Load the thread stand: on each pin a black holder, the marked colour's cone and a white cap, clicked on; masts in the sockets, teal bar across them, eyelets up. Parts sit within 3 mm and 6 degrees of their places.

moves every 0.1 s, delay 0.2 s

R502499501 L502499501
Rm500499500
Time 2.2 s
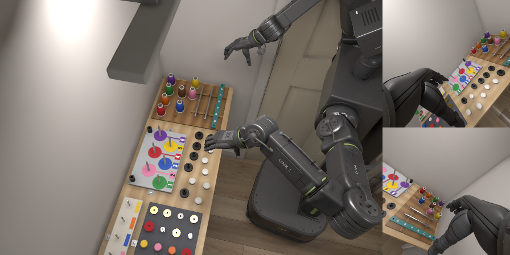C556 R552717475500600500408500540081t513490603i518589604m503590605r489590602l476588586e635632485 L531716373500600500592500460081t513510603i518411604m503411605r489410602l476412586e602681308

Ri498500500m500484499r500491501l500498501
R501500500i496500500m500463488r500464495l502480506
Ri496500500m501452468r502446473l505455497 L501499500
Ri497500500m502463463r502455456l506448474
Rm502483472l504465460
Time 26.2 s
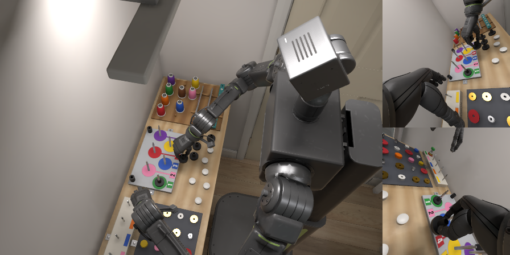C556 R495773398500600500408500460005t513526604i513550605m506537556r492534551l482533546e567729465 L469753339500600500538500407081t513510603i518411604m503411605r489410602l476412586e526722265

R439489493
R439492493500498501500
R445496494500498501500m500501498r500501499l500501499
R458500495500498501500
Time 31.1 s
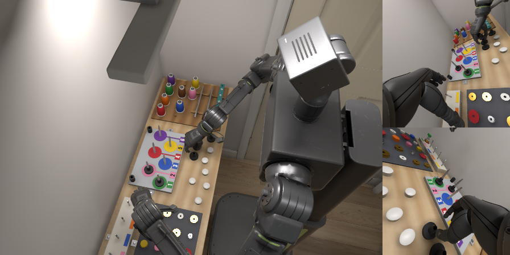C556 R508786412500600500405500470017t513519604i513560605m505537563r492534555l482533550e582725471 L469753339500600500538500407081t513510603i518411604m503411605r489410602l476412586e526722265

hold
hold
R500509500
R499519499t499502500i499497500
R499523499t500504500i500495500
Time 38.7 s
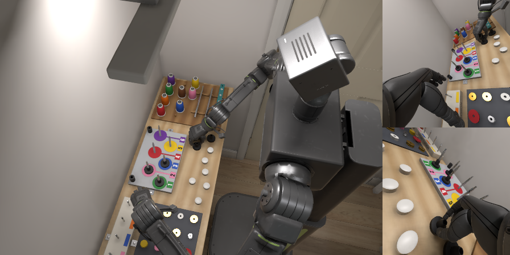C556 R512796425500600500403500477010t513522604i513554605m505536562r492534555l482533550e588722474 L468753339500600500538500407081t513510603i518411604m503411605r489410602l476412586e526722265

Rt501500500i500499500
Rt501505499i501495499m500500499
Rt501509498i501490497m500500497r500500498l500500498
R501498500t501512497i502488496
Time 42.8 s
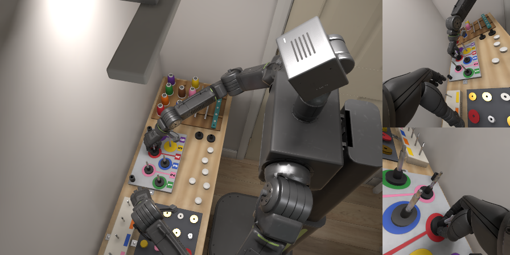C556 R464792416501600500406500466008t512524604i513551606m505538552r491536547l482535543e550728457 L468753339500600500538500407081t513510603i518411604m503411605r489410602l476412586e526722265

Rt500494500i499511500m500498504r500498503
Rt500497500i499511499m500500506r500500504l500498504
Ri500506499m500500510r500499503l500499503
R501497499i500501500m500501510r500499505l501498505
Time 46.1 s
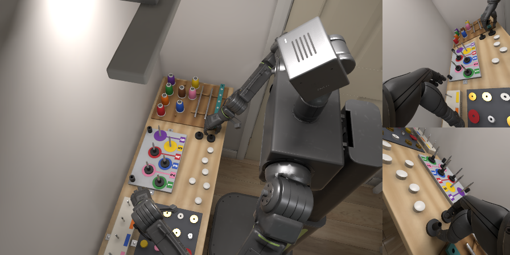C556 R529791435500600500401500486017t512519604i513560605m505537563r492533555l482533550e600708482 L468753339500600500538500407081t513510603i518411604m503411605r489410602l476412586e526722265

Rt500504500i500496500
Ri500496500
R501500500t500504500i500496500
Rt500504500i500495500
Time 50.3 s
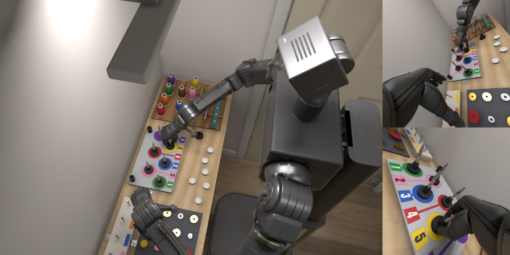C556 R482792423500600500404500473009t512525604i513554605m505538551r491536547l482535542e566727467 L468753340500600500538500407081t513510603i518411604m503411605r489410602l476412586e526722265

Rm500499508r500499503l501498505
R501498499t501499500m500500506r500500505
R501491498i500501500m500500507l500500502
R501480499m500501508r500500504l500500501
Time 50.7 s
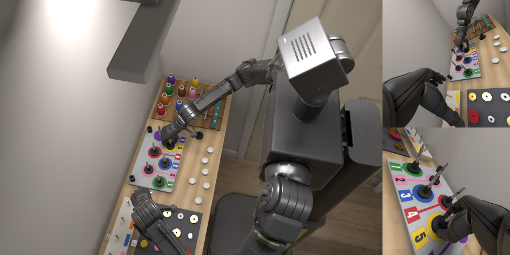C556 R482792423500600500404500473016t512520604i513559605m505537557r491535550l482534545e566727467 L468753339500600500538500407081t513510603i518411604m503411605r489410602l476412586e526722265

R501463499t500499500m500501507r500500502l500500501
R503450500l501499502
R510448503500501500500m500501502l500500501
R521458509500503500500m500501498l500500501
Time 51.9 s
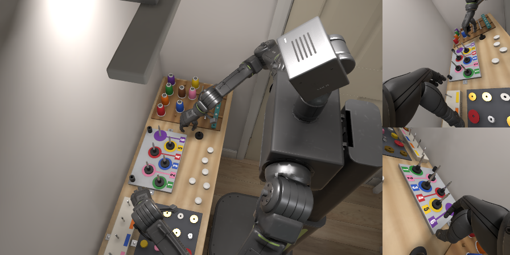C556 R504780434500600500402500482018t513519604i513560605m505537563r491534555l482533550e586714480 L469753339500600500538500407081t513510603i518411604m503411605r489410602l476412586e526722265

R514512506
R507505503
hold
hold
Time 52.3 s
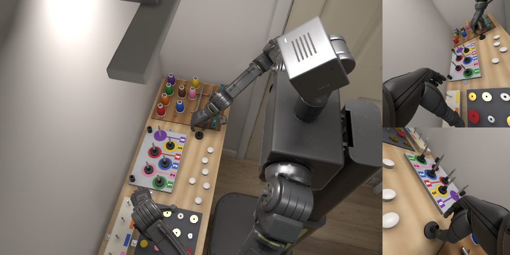C556 R515788439500600500401500486018t513519604i513560605m505537563r491534555l482533550e593711481 L469753339500600500538500407081t513510603i518411604m503411605r489410602l476412586e526722265

R500501500
R500510500
R499519500t500503500i500497500e496510494
R499522499t500505500i500495500
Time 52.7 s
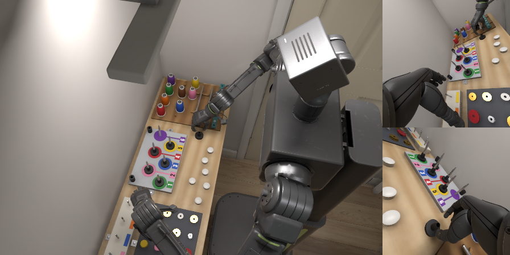C556 R515788439500600500401500487018t513519604i513560605m505537563r491534555l482533550e594711481 L468753339500600500538500407081t513510603i518411604m503411605r489410602l476412586e526722265

R500519499
R501512499t500504500i500495500
R501506500t500504500i500495500
Rt500504500i500495500
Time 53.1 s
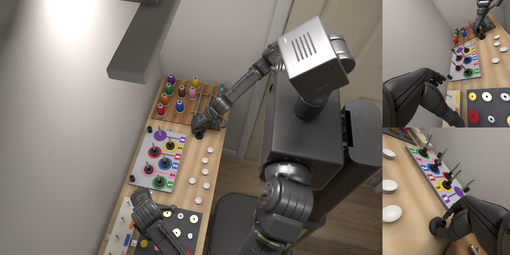C556 R514795439500600500401500487011t513523604i513556605m505537563r491534555l482533550e593715479 L468753339500600500538500407081t513510603i518411604m503411605r489410602l476412586e526722265

Rt500504500i500494500
Rt500501500i500498500
Rt500505498i501494498m500500499l500500499
Rt500509497i501492497m500500497r500500497l501500498
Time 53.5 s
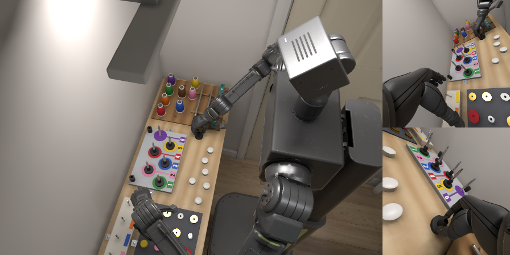C556 R515796439500600500401500487006t513525605i513552606m505537563r491534555l482533550e593716478 L468753339500600500538500407081t513510603i518411604m503411605r489410602l476412586e526722265

R500498500i501492497
R499490500t501510497i502491497m500500497l501501498
R495479500t501508498i501493498m500500497r500500498l501500498
R484466499t501505499i501495499r500500498l500500498
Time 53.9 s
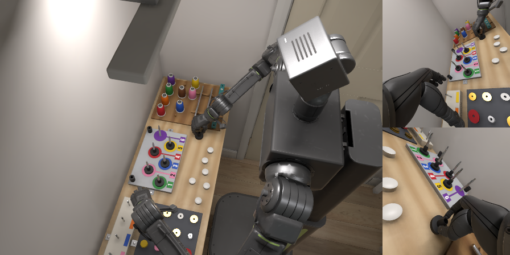C556 R514796439500600500401500487005t512526604i513550605m505537560r491534553l482533548e593716478 L468753339500600500538500407081t513510603i518411604m503411605r489410602l476412586e526722265

R470458498500499500500m500500497r500500498l500500498
R456458497500498500500r500501498
R447463497500497500500l500501499
R442468497500497500500
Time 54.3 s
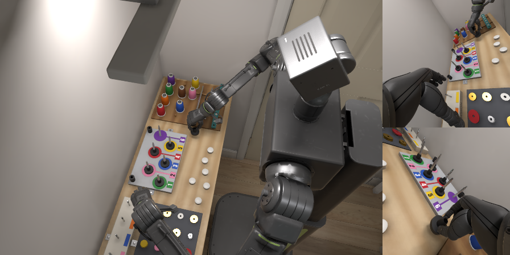C556 R508785439500600500401500486005t513526604i513551606m505537557r492534551l482533546e590712481 L469753339500600500538500407081t513510603i518411604m503411605r489410602l476412586e526722265

R439471496500497500500
R438472496500497501500
R440475496500497501500t501506499
R450482497500497501500t501507498i501493498
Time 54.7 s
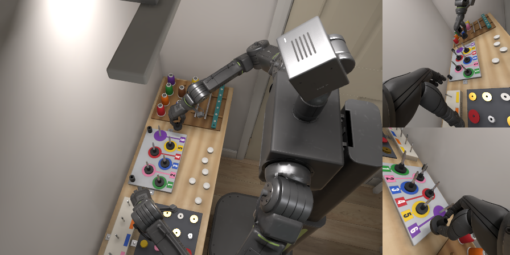C556 R487774438501600500401501483005t513526604i513551606m505537556r492535550l482534545e576714480 L468753339500600500538500407081t513510603i518411604m503411605r489410602l476412586e526722265

R463489498t501508498i501492497m500500499
R479495498t501509497i501491497m500500498r500501498l500501499
R491497499t501510497i501490496
Rt501507498i501494498m500500498l500501498
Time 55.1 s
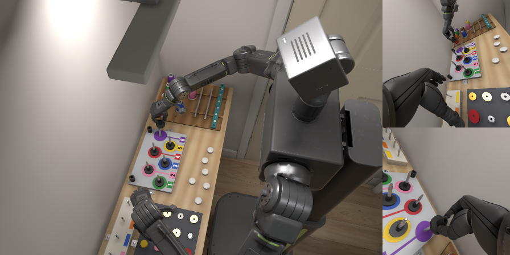C556 R471769437501600500402500480005t513527604i513550605m505537556r492535550l482534545e562716475 L468753339500600500538500407081t513510603i518411604m503411605r489410602l476412586e526722265

Rt501505499i501495499m500500499l501500500
Rm500500501r500500501
hold
R501501501t500505499m500500502l500499501
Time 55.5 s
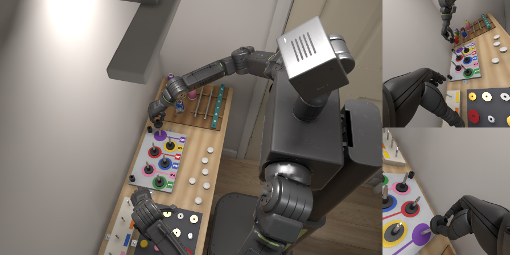C556 R469768437500600500402500480005t513527604i513551606m506537554r492536548l482535544e560716474 L469753339500600500538500407081t513510603i518411604m503411605r489410602l476412586e526722265

R502502502
R503504503
R502505502
R502507501
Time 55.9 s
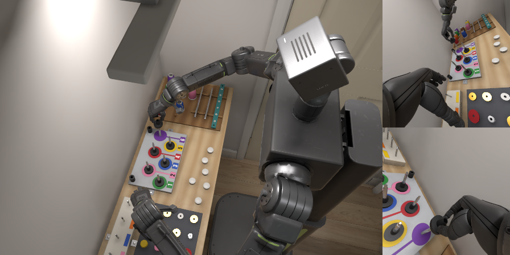C556 R470769438500600500402500480005t513526604i513551606m506537556r492536549l482534545e560716474 L468753339500600500538500407081t513510603i518411604m503411605r489410602l476412586e526722265

R501511500
R501515500
R501519500
R501525500
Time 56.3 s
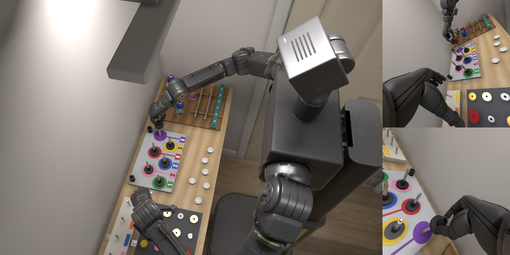C556 R470772438500600500402500480005t513526604i513551606m506537556r492536549l482534545e561717474 L468753339500600500538500407081t513510603i518411604m503411605r489410602l476412586e526722265

R501533500
R501537499
R501538499e495511488
R501532499t500503499i500497499
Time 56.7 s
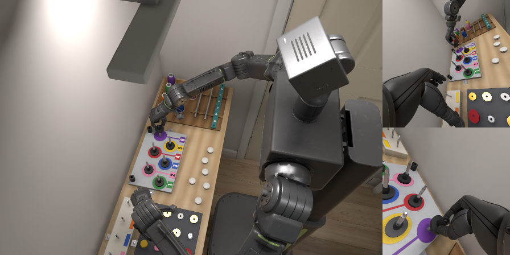C556 R470782438500600500402500480005t513526604i513551606m506537556r492536549l482534545e560720471 L468753339500600500538500407081t513510603i518411604m503411605r489410602l476412586e526722265

R501522500500500500500t500501500i500499500
R501512500t500499500i500501500
Rt500498500i500502500
Rt500498500i500502500
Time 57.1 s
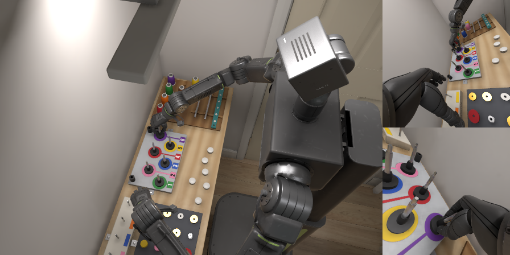C556 R470792438500600500402500480006t513526605i513552606m506537556r492536549l482534545e559723468 L468753339500600500538500407081t513510603i518411604m503411605r489410602l476412586e526722265

Rt500497500i500503500
Rt500493500i500510500m500500502r500499502l500500501
Rt500495500i499511499m500499503r500498503
Ri499510499m500499503r500499502l500500501
Ri499505500m500500504r500500502l500500501
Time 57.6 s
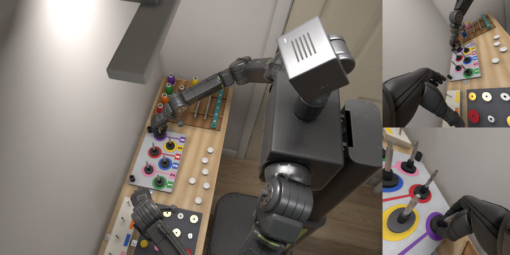C556 R470792438500600500402500480011t513522605i513554606m506537556r492535549l482534545e559724467 L468753339500600500538500407081t513510603i518411604m503411605r489410602l476412586e526722265

R501493501i500499500r500500502l500500501
R502484501t500498500i500499501m500500503l500500501
R503472511500501500500t500492500i500504500r500500502l500500501
R504464526500504500500t500491500i500507500r500500502l500500501
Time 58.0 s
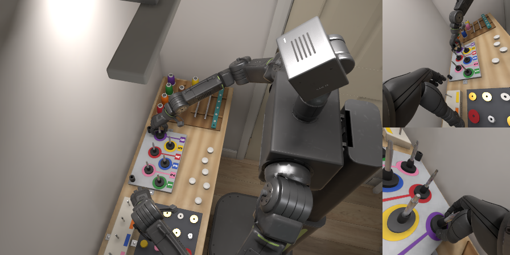C556 R470792438500600500402500480019t513519605i512564605m506537561r492534552l482534546e559724467 L468753339500600500538500407081t513510603i518411604m503411605r489410602l476412586e526722265

R506466543500507500500l500500501
R507475556500508500500i500503500l500500501
R508485563500509500500l501499502
R509492566500510500500l501499502
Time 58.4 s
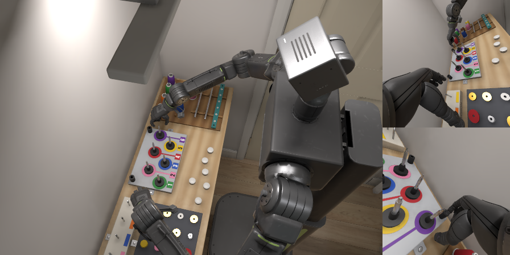C556 R471782445500600500401500484029t512511605i512568605m506536562r492534555l482534548e562718473 L468753339500600500538500407081t513510603i518411604m503411605r489410602l476412586e526722265

R509495567500510500500
R509496568500510500500
R509496568500510500500
R509496568501510500500
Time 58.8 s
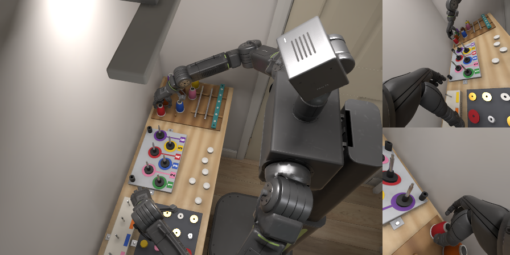C556 R474778467500600499400500495031t512510605i512569605m506536562r492534555l482533550e567712479 L468753339500600500538500407081t513510603i518411604m503411605r489410602l476412586e526722265

R509496567501510500500
R510496567501510500500
R509496567500510500500
R509497567501509500500
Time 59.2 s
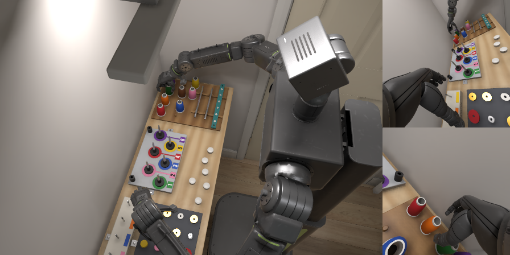C556 R476777491500600499400501506031t512510605i512569605m506536562r492534555l482533550e569708482 L468753339500600500538500407081t513510603i518411604m503411605r489410602l476412586e526722265

R508500557501508500500
R506503543501507500500
R504504526501506500500
R503503513
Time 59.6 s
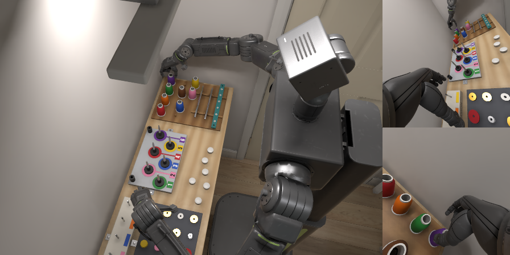C556 R479777514501600499401501517031t512510605i512569605m506536562r492534555l482533550e565707482 L468753340500600500538500407081t513510603i518411604m503411605r489410602l476412586e526722265

hold
hold
R501499499
hold
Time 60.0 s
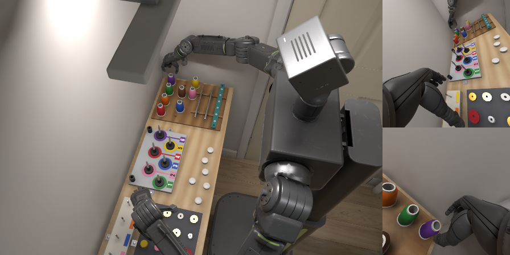C556 R480778521501600500402501522031t512510605i512569605m506536562r492534555l482533550e562708480 L468753340500600500538500407081t513510603i518411604m503411605r489410602l476412586e526722265

R500501498
R500511498
R500520497t500504500i500497500
R500524496t500505500i500495500
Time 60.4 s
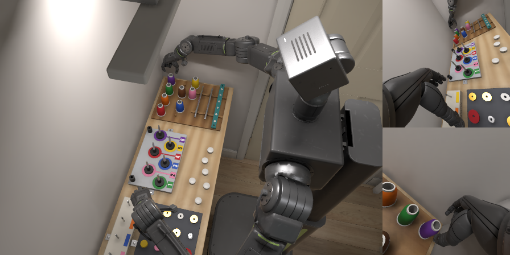C556 R480778521501600500402501522031t512510605i512569605m506536562r492534555l482533550e562708480 L468753340500600500538500407081t513510603i518411604m503411605r489410602l476412586e526722265

R500521497t500505500i500495500
R501513498t500504500i500495500
Rt500504500i500495500
Rt500504500i500495500
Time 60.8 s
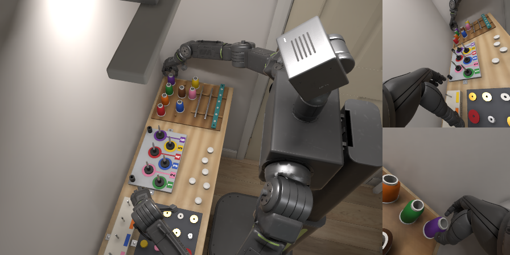C556 R480786520501600500402501522025t513514605i512565605m506536562r492534555l482533550e557712476 L468753340500600500538500407081t513510603i518411604m503411605r489410602l476412586e526722265

Rt500504500i500495500
Rt500499500i500495500
Rt500503499
Rt500508498i501492498m500500498r500500499l500500499
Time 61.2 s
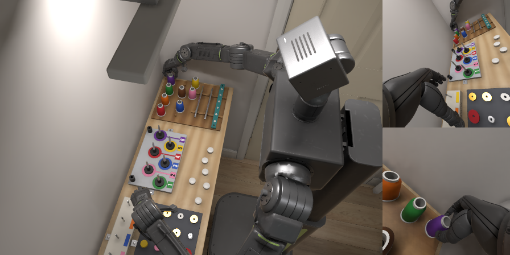C556 R480787520501600500402501522020t513516605i512560606m506536562r492534555l482533550e556712475 L469753339500600500538500407081t513510603i518411604m503411605r489410602l476412586e526722265

Rt501514497i502489497m500500497r500500497l500500498
R501498498
Rt501514497i501488497m500500497l501500498
Rt501513498i501488497m500500497r500500498l501501498
Rr500500498
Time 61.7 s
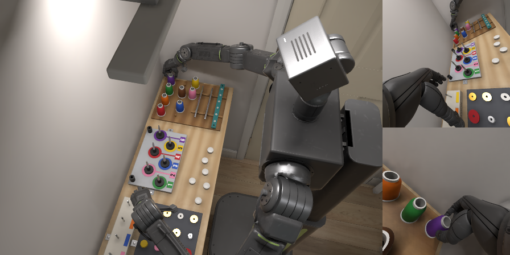C556 R480787520501600500402501522018t513517604i513559605m506536560r492534553l482533548e556712475 L468753340500600500538500407081t513510603i518411604m503411605r489410602l476412586e526722265

Rm500500497r500500498l500500498
hold
Rm500500497r500500498l500500498
R501492500
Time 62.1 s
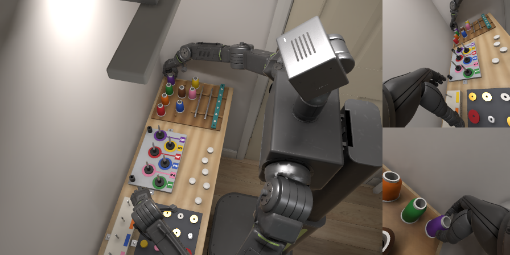C556 R480787520501600500402501522018t513517604i512559605m506536556r492534551l483533546e557712475 L468753340500600500538500407081t513510603i518411604m503411605r489410602l476412586e526722265

R501481499
R500465494500499501500m500501499r500501498l500501499e522482520
R499451486
R499450469499496500500
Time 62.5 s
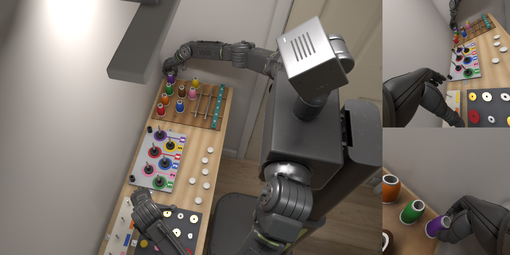C556 R480784520501600500402501522018t513517604i512559605m506536554r492534549l482534544e558711477 L468753340500600500538500407081t513510603i518411604m503411605r489410602l476412586e526722265

R497458452499493500500
R495471438499490500500m500501499r499501499l500501499
R494482430499489500500
R493488427499489500500
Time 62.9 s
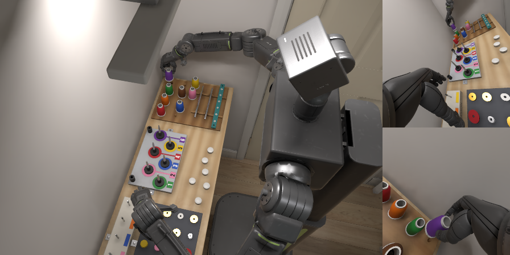C556 R478768509500600500401500517018t513517604i512559605m506537553r492535548l482534543e568703484 L469753340500600500538500407081t513510603i518411604m503411605r489410602l476412586e526722265

R492491426500489500500
R492492426500489500500
R492492426499489500500
R493491427499489500500e486509493
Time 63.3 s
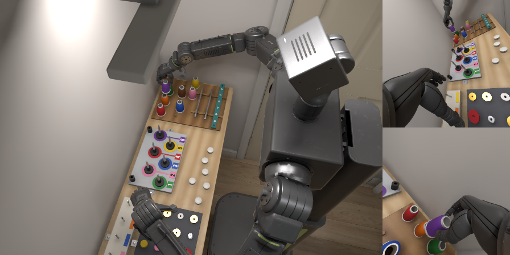C556 R475764485500600501400500504019t513517604i512559605m506538552r491536547l482535543e571702486 L468753339500600500538500407081t513510603i518411604m503411605r489410602l476412586e526722265

R493491427499489500500
R493492428500490500500
R492493428500491500500
R493496437500491500500
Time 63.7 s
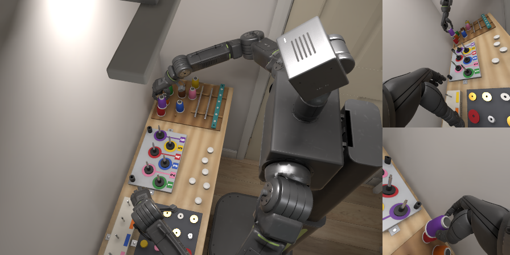C556 R473762460500600500400500491019t513517604i512559605m506538552r491536547l482535543e568705483 L468753339500600500538500407081t513510603i518411604m503411605r489410602l476412586e526722265

R495500450499492500500
R497501468499494500500
R499501484
hold
